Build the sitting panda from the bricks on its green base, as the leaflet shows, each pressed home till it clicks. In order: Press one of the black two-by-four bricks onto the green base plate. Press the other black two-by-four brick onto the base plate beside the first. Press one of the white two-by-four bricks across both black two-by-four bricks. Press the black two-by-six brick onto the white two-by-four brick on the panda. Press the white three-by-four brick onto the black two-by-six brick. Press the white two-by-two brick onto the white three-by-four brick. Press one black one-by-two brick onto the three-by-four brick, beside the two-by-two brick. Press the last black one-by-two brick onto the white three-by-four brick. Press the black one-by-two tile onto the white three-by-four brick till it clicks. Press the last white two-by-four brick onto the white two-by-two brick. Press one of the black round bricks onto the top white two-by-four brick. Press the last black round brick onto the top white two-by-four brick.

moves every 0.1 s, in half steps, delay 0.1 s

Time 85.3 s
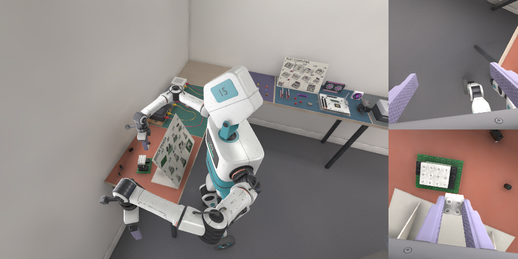C546 R429771457500600499498501600030e478699519 L451723326500600500478500598128e522668304

R454542450
R471536472e480510464
R487526490
R496514498
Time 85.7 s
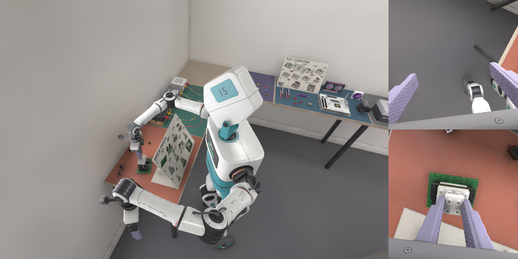C546 R421778448500600501499499600030e470702504 L451723326500600500478500598128e522668304

hold
hold
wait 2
R501506502
R500514500500502500500
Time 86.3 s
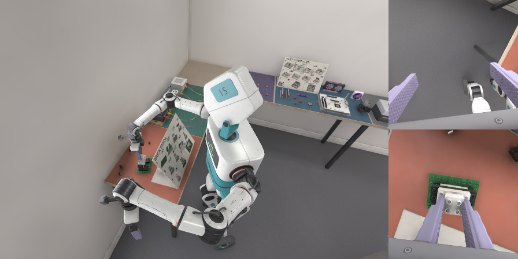C546 R421780448499600500498500600030e470703504 L451723326500600500478500598128e522668304

R500516500
R500512500
hold
hold
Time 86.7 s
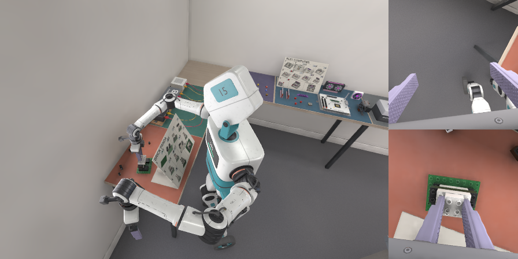C546 R421783448499600500499500600030e470704504 L451723326500600500478500598128e522668304

hold
R500510500
R500518500
R500524500
R498528501
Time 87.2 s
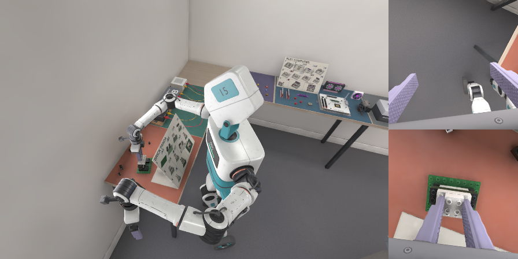C546 R421784448499600500499500600030e470705504 L452723326500600500478500598128e522668304

hold
hold
R501510502
R501500502
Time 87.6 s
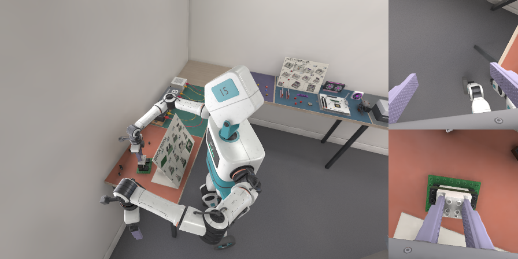C546 R421784448499600500499500600030e470705504 L452723326500600500478500598128e522668304

R500496500
R500496500
hold
hold
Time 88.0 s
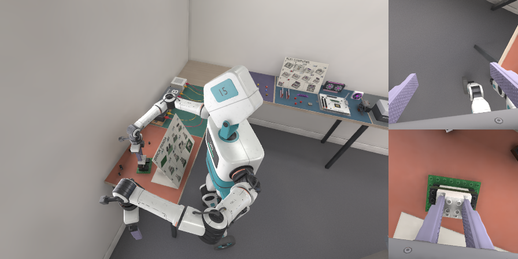C546 R421783448499600500499500600030e470705504 L451723326500600500478500598128e522668304

hold
hold
R500500500500500500517
hold
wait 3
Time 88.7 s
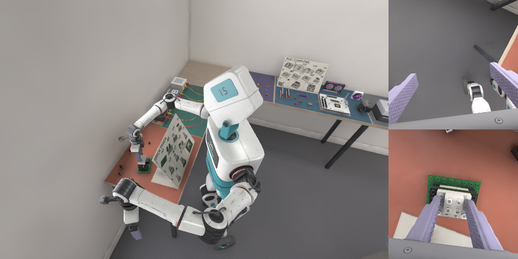C546 R421783448499600500499500600045e470705504 L451723326500600500478500598128e522668304

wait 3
R500488500
R500474500
R500456500
R498446501
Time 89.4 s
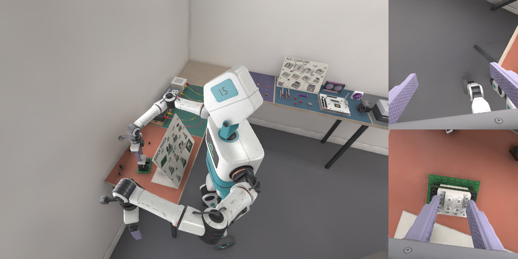C546 R421781448499600500499500600047e470704504 L451723326500600500478500598128e522668304

R489458499500498500500
R476478497498494501504
R459502493495486507500
R448520492495478512500
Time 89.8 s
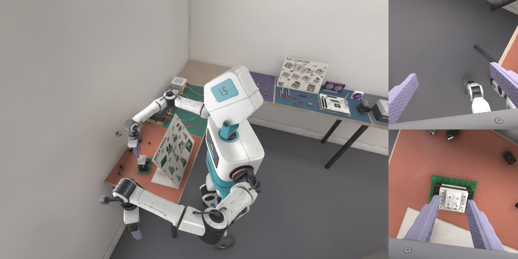C546 R418772448499600500497500600047e469700503 L451723326500600500478500598128e522668304

R442532491495474515500
R438536490493472517500
R438538490492470518500
R440538491493470519500
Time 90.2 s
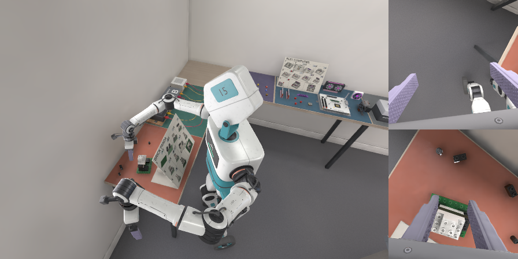C546 R406778446489599494478504597051e468704500 L451723326500600500478500598128e522668304

R442540491496472520500
R444542490496474520500
R451540492497476518500
R461538494499480514500
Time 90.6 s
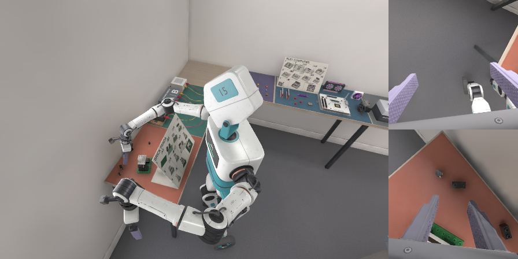C546 R394786444479597487459503591051e467710497 L451723326500600500478500598128e522668304

R476530497499488508500
R489520496500496506500
R494510500
hold
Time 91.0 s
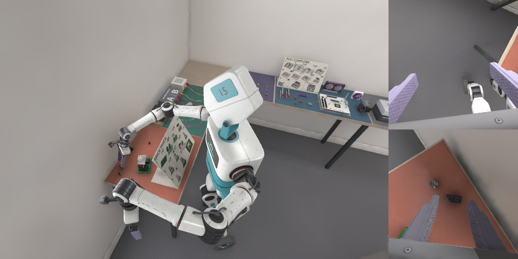C546 R387794443473595483448500585051e467714494 L451723326500600500478500598128e522668304

hold
hold
R500510500
R498522501
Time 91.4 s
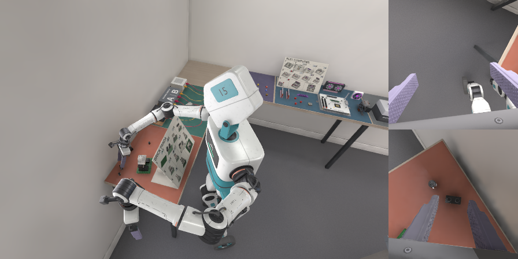C546 R386794443472595483448500585051e467715494 L451723326500600500478500598128e522668304

R498536501
R500544500500500500460
R500536500500500500460
R500522500500500500460
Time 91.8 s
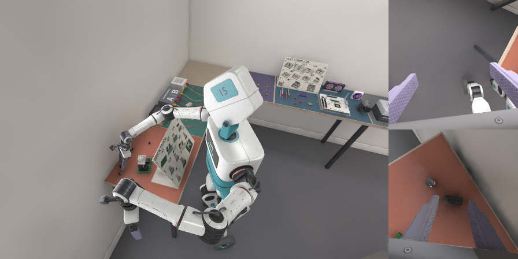C546 R386802443472595483448500585051e467718492 L451723326500600500478500598128e522668304

R499508498
hold
hold
R502500499500500500461
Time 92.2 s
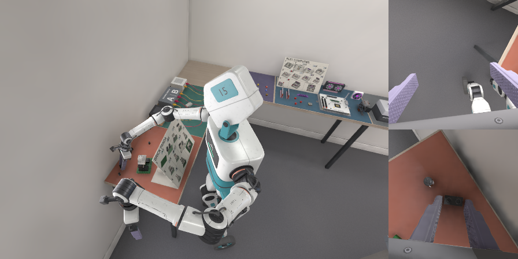C546 R386804443472595483448500585031e467720490 L451723326500600500478500598128e522668304

hold
hold
hold
R498488501
R498470501
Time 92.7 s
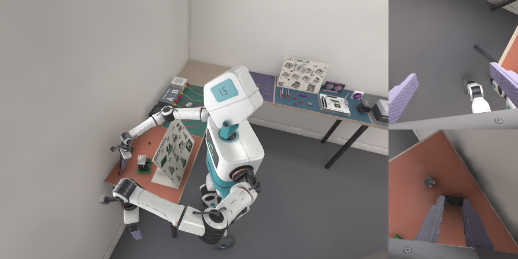C546 R386804443472595483448500585030e467720491 L451723326500600500478500598128e522668304

R500442500500498500500
R503422500500494500500
R507424502500484497500
R513438502502472496500
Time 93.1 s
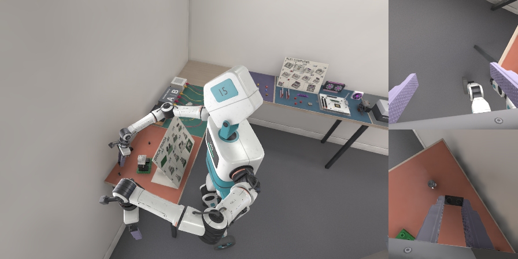C546 R386792443472594483446499584030e467714494 L451723326500600500478500598128e522668304

R517448504505466496500
R522450507503464497500
R530458511500466497500
R536464514500466497500e508476530
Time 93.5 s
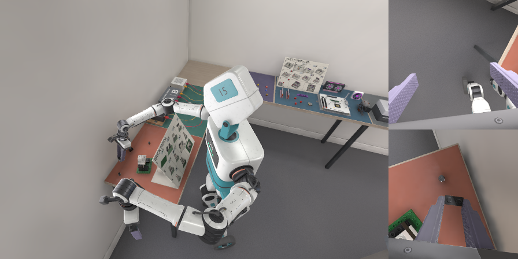C546 R390780444479595479427499569030e468709498 L451723326500600500478500598128e522668304

R540470516502464499500e510478533
R545474519502464499500e514488538
R548482519499466498500
R550488521497466497500
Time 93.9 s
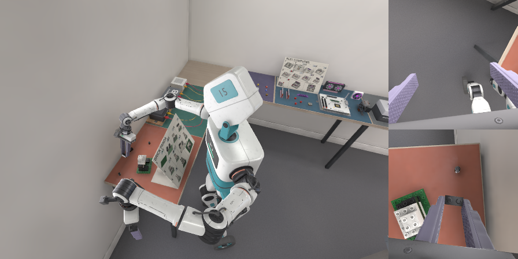C546 R399773447486596475412499547030e471705506 L451723326500600500478500598128e522668304

R550490521499466498500
R551494519497466500500
R550500521497466500500
R548504519497468500500
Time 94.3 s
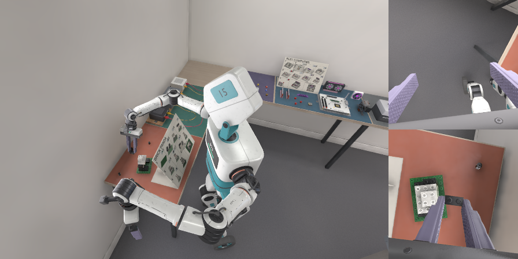C546 R410770452493595471402500522030e476705516 L451723326500600500478500598128e522669304

R543512516497474500500
R534522515497480500500
R521526509497488500500
R508522503
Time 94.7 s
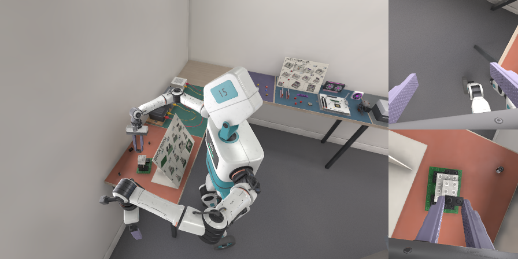C546 R419773456499595468400499501030e481707522 L451723326500600500478500598128e522669304

R501512502
R500504500
hold
hold
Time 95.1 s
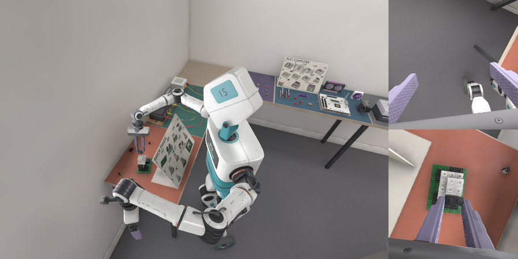C546 R421776456500594467400499500030e481708523 L451723326500600500478500598128e522669304

R499512498
R500524497
R500524494
R499518496
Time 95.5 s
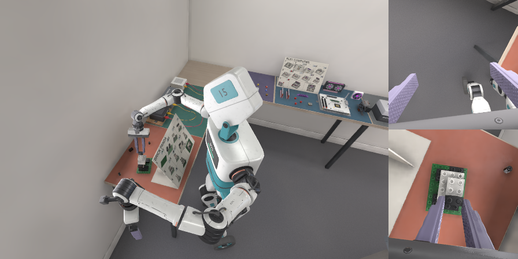C546 R421779456500594467400500500030e481709523 L451723326500600500478500598128e522669304

R499512498
R499508498
R500508500
R500508500
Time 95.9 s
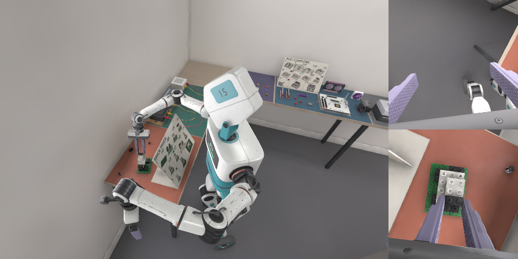C546 R420782455500594467400499500030e481710522 L451723326500600500478500598128e522669304

R500506500
hold
hold
R500508500
R499512498503500500500
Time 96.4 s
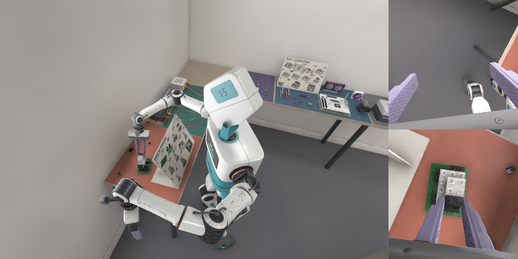C546 R420783455500594467400499500030e481710522 L451723326500600500478500598128e522669304

R500516497
R500516497
hold
hold
R500506500
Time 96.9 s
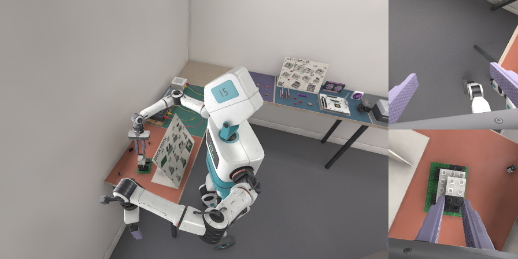C546 R420783455500595468400499500030e480711521 L452723326500600500478500598128e522668304

R500498500499500498500
hold
R500496500
hold
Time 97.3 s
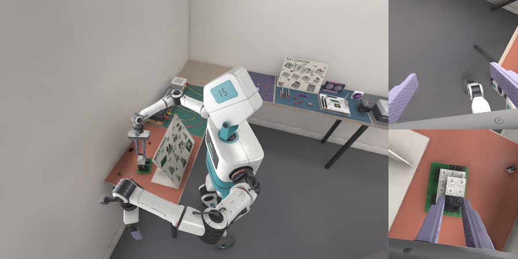C546 R420783455500595467400500500030e480711522 L451723326500600500478500598128e522669304

hold
hold
hold
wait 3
R500498500498500501517
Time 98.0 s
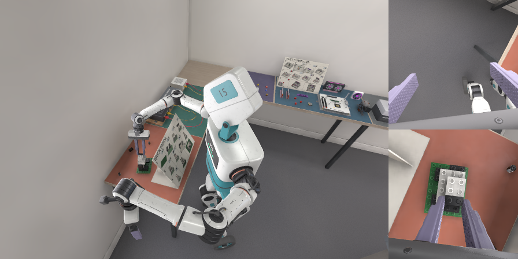C546 R420783455500595468400500500030e480711522 L451723326500600500478500598128e522669304

R500500500
R500502500500500500500
hold
hold
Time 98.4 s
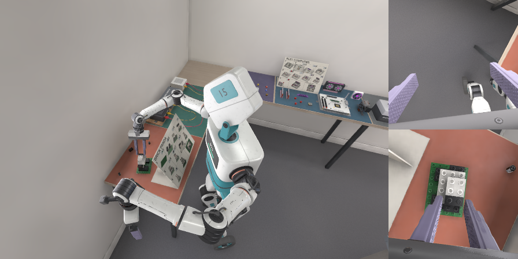C546 R420783455500594467400499500047e481711522 L451723326500600500478500598128e522669304

hold
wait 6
R500486500
R500470500
R500452500
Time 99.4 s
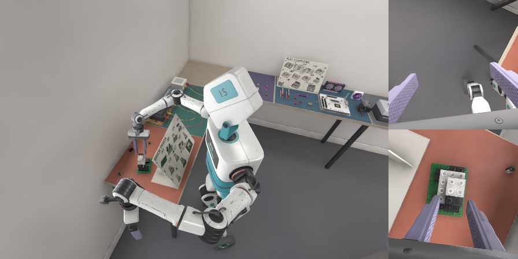C546 R420781455500594467400500499047e481710522 L451723326500600500478500598128e522669304

R498446501
R489460509503496503500
R482482518507490505504
R474502525511482506500
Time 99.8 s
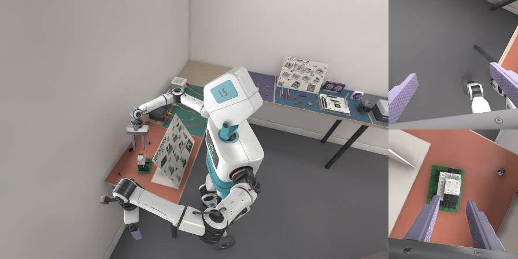C546 R419772457499595469400498497047e481707522 L451723326500600500478500598128e522669304

R469516529513476510500
R469524529516472513500
R468526530516470513500
R468526530518470511500
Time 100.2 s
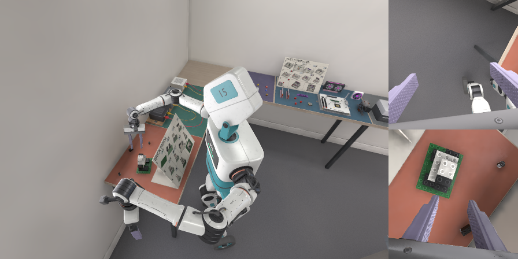C546 R412775463497598478403492478051e478707519 L451723326500600500478500598128e522669304

R468528530519470510500
R469528529519470510500
R469528529518470508500
R469528529518470508500
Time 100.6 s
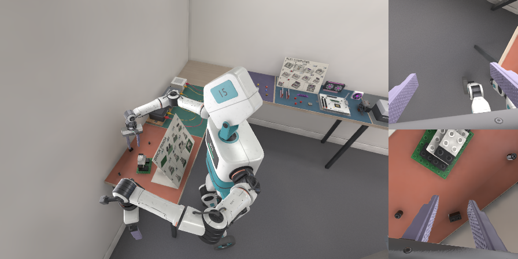C546 R406780469494599489410490457051e475708514 L451723326500600500478500598128e522669304

R469528529519470507500
R469528529521470506500
R471530528520472504500
R476530524517474504500
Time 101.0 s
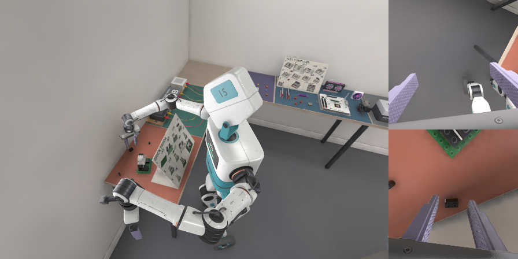C546 R399787476489599503425494434051e472709509 L451723326500600500478500598128e522669304

R479528521514478504500
R483524514510486502500
R491522508506494500500
R497514503
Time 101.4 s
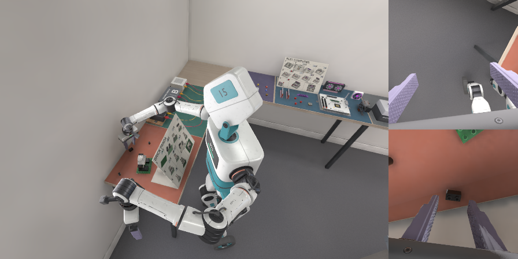C546 R394793480487599511435500424051e470712504 L451723326500600500478500598128e522669304

hold
hold
R500510500
R498522501
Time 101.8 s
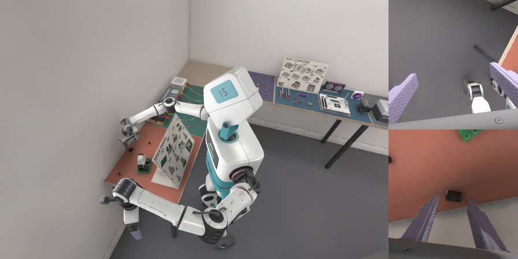C546 R394795480487598511436500423051e470713503 L451723326500600500478500598128e522669304

R498534501
R500540500500498500460
R502536499500498500460
R500522500500500500460
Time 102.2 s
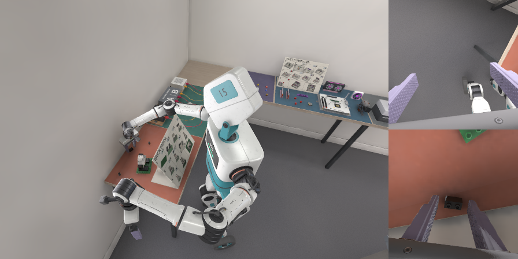C546 R394803480487599511436500423051e470716501 L451723326500600500478500598128e522669304

R500510500
R500502500498500501460
R500500500498500501490
R500500500500500500490
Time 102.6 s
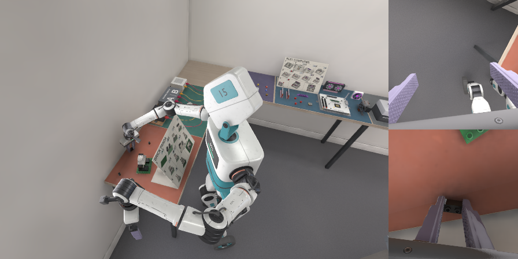C546 R394805480486598511436500423030e470717501 L451723326500600500478500598128e522669304

R500500500500500500490
hold
hold
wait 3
R500486500
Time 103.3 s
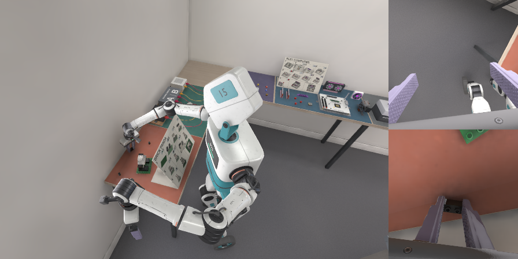C546 R394805480486598511436500423030e470717501 L451723326500600500478500598128e522669304

R500470500
R500450500
R502438496502502499500
R507436481502510499500e500462503
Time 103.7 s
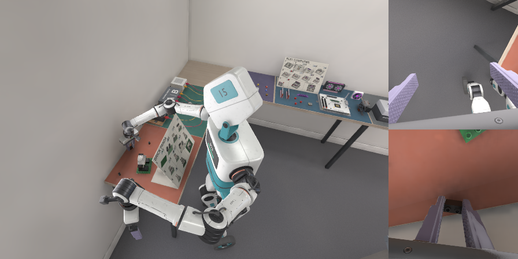C546 R394798480486598511436499423030e470714503 L451723326500600500478500598128e522669304

R517442464500520500500
R523448454500528500500
R528454450502534499500
R531458447502536499500
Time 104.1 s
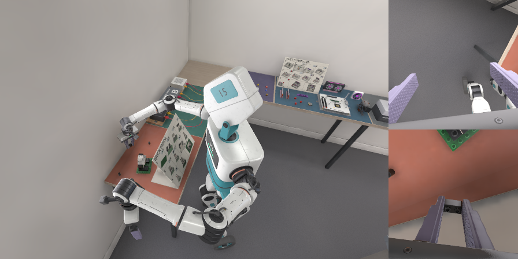C546 R397785473488598513426499433030e469707503 L451723326500600500478500598128e522668304

R531458444500536500500
R534460444500536500500
R537462445499536498500
R538466446499536498500
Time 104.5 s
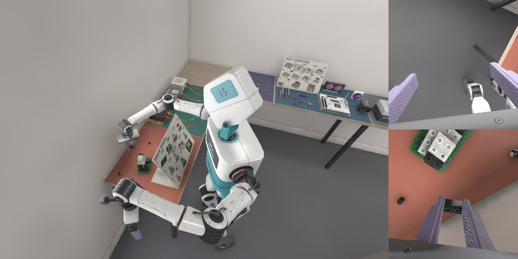C546 R404776461492598517410500456030e468703498 L451723326500600500478500598128e522668304

R541470446500534500500
R545484445500536500500
R545498442497534500500
R539516448497528500500
